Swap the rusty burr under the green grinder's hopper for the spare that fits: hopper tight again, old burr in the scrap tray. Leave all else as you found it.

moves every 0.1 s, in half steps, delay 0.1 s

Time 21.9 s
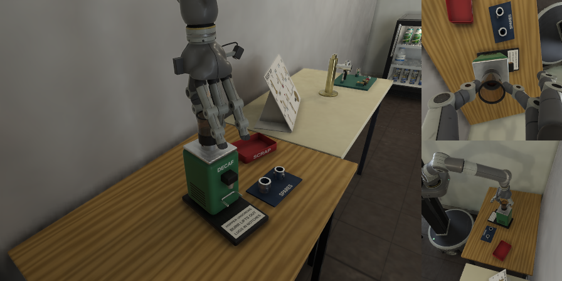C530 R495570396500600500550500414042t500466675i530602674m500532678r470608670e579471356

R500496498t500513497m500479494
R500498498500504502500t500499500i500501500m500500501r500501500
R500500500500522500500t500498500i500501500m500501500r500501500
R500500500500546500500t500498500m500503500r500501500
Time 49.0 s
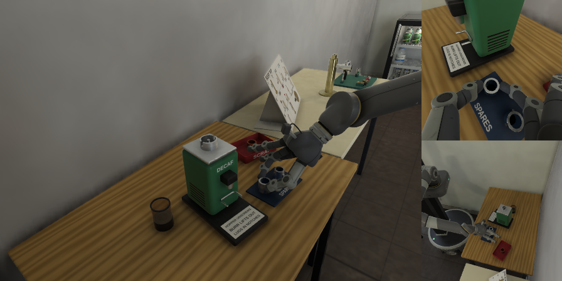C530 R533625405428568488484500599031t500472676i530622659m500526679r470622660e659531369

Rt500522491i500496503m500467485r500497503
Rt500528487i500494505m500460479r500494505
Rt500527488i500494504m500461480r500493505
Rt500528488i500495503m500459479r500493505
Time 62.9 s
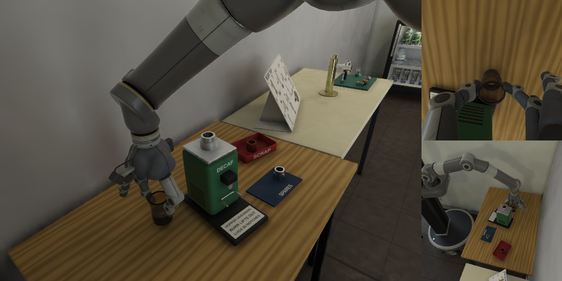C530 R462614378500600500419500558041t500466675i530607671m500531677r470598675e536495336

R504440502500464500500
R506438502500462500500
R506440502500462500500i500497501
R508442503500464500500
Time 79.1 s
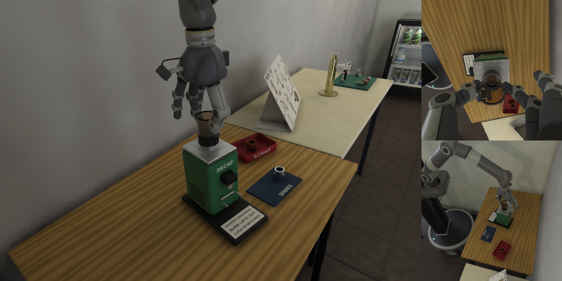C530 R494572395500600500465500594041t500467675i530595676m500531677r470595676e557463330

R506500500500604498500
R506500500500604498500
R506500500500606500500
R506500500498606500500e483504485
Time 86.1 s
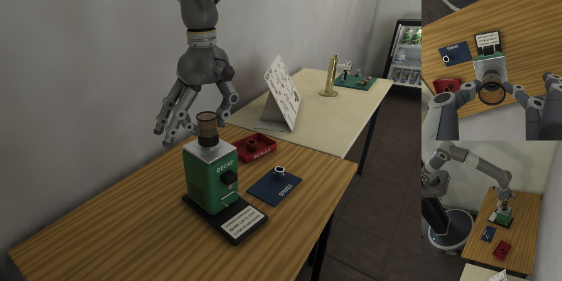C530 R494572395500600500412500453042t500467675i530607669m500532678r470607669e566463340

R500498500500520500500i500492505r500492505
R500498500500544500500i500492504r500492504
R500498502500570498500
R500498502500592498500
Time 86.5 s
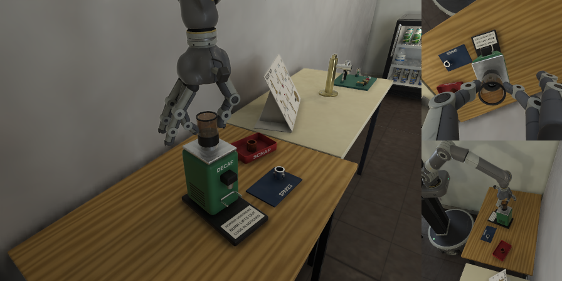C530 R494572395500600500403500475042t500467675i530598675m500532678r470598675e564463338

R500498502500600500500i500497501r500497501
R502498502500602500500
R502498502500604500500
R502498502502604498500e485500483
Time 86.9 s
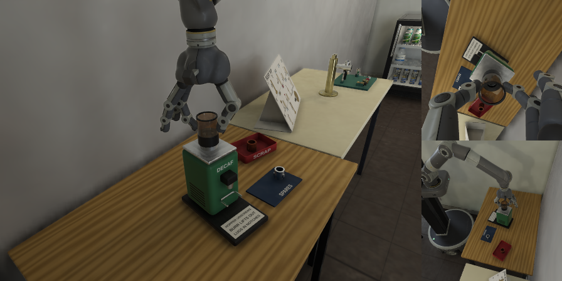C530 R494572395500600499413500550042t500467675i530595676m500532678r470595676e560463334

R502498502500604498500
R504498502500604500500
R504498502500602500500
R504500502500602500500
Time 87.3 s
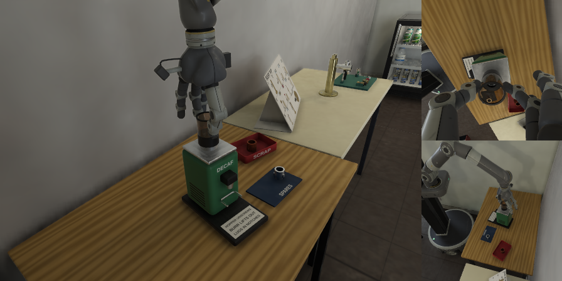C530 R494572395500600500475500597042t500467675i530594676m500532678r470594676e556463330

R506500502500604498500
R506498500500604498500
R506500500500604500500
R506500500500604500500
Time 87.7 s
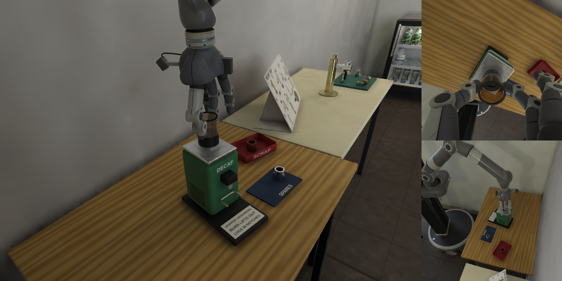C530 R494572396500600500552500585042t500467676i530594676m500532678r470594676e551464325

R506500498500602500500
R506500498498600500500
R506498498498584500500
R506500498500562498500
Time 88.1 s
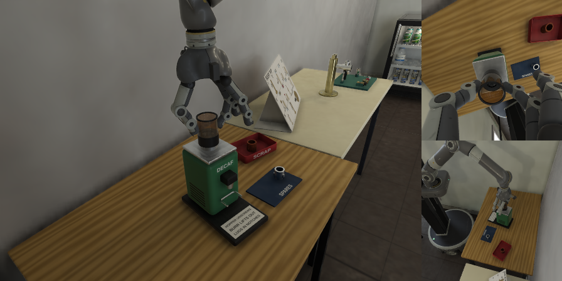C530 R494572396499600500597501525042t500466676i530594676m500532677r470594676e546466320

R506500496500544498500
R504498496500532500500
R504498496500526500500
R504500496500524500500
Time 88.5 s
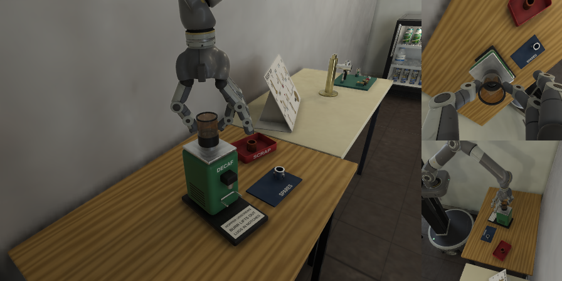C530 R494572396500600500600500493042t500466676i530594676m500532678r470594676e544467318

R504500496498526500500
R504498496498526500500
R504498496500520500500
R504500496500512500500
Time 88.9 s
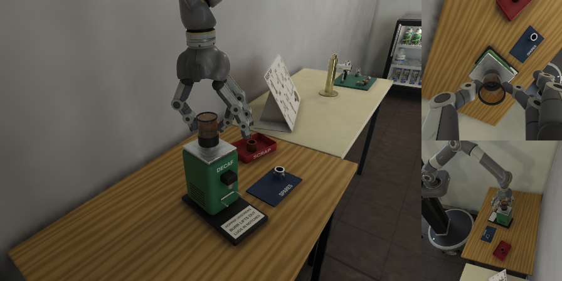C530 R494572396500600500597500475042t500466676i530594676m500532678r470594676e543468317

R504498496498510500500
R504498496498510500500
R504498496500510500500
R504498496500510500500
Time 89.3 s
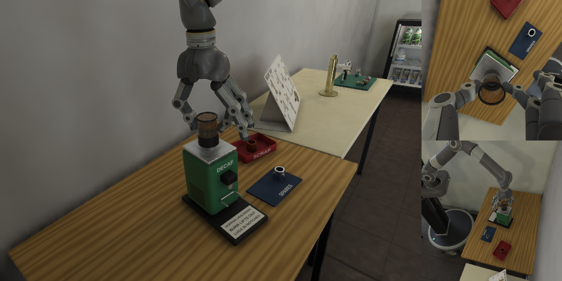C530 R494572396500600500595500468042t500466676i530594676m500532678r470594676e543468317

R504498496500510500500
R504498496500510500500
R504498496498510500500
R504498496498510500500
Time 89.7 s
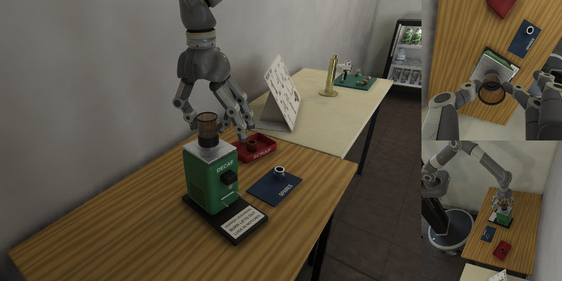C530 R494572396500600501593500462042t500466676i530594676m500532678r470594676e542469316

R504498496500510500500
R504498496500512500500
R504498496500518500500
R502498496498524500500
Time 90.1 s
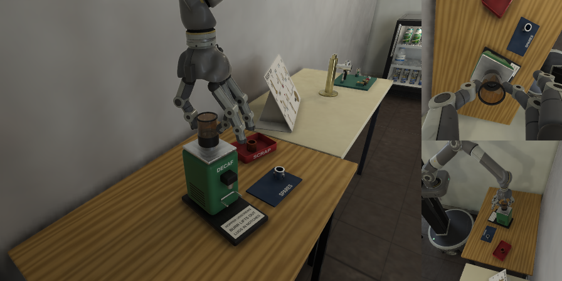C530 R494572396500600500589500455042t500466676i530594676m500532678r470594676e542469316

R502498496498520500500
R500498500500500500500
hold
R502498498
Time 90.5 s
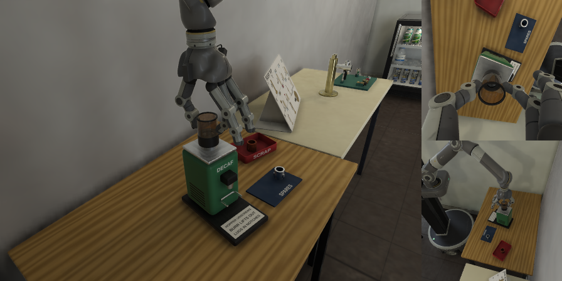C530 R494572396500600500587500451042t500467676i530594676m500532678r470594676e541470316

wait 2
Rt500527490m500460483
Rt500513497m500481495
Rt500499500m500500501
Rt500498500m500502500
R500500500500502500500t500498500m500503500
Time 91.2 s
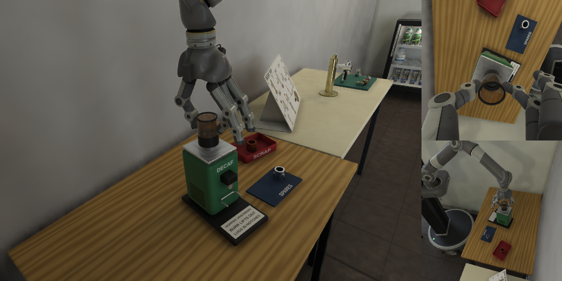C530 R494572396500600500587500451045t500464676i530594676m500533678r470594676e541469316

Rt500497499m500503499
Rt500497500m500503500
hold
Ri500514493r500514493
R500496498t500497500i500520489m500503500r500520489
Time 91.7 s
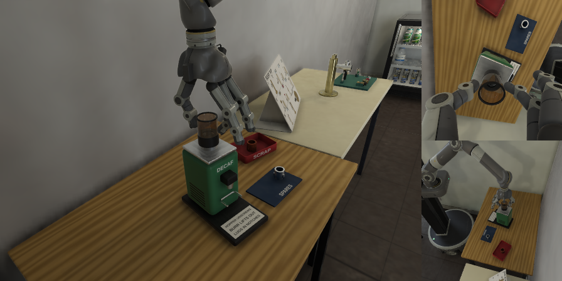C530 R494572396500600500587500450053t500461676i530597675m500537678r470597675e541469316

R500490498i500520488r500520488
R502478500i500516489r500516489
R502466502i500512491r500512491
R500452500504496500500i500509493r500509493
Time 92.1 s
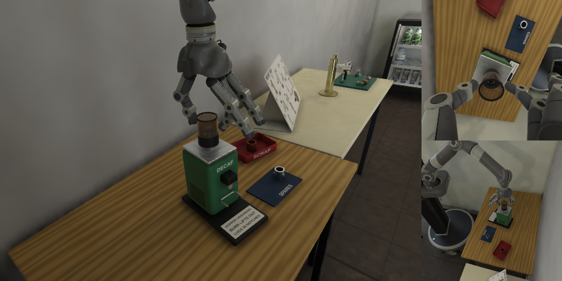C530 R494568396500600500587500450057t500459676i530620661m500539678r470620661e542468315

R502440494508488497500
R511430485512480495500
R518424479519474493500
R531428468523472492500
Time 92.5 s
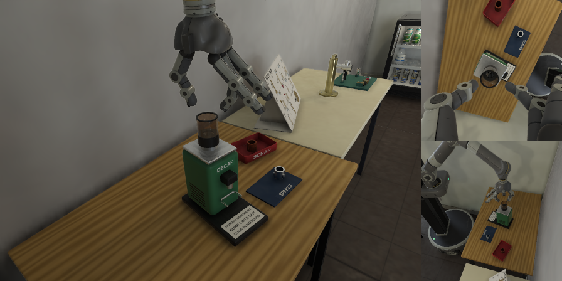C530 R497553394502599510593502463058t500458676i530625657m500539678r470625657e548459306

R540440457523470492500
R542470455519474491500
R539502461517478493500
R526522474512484495500
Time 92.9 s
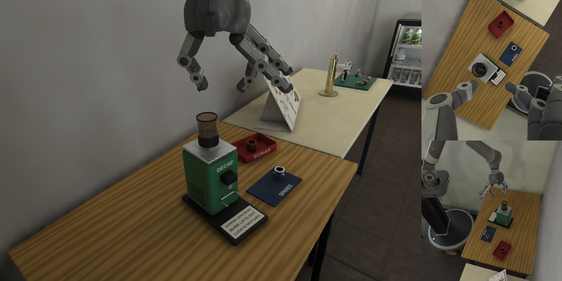C530 R505546385503597526599502483058t500458676i530625657m500539678r470625657e559447292

R513520485508490497500
R504514494
R500506498500498498500
R500500500
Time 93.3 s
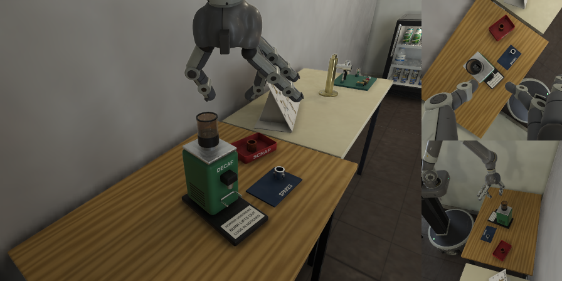C530 R507549383503595530599501488058t500458676i530625657m500539678r470625657e561446290

hold
hold
hold
hold
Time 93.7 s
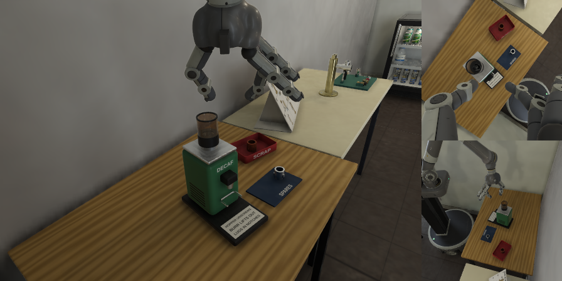C530 R507549383503595530599500488058t500458676i530625657m500539678r470625657e561446290

hold
hold
hold
hold
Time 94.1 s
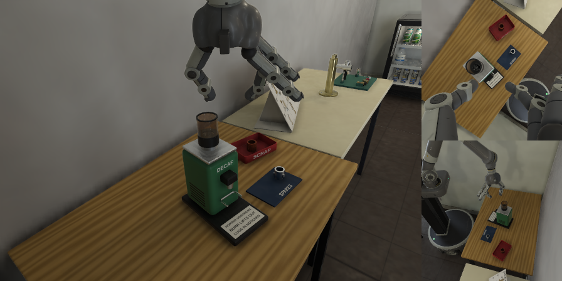C530 R507549383503595530599500488058t500458676i530625657m500539678r470625657e561446290

done
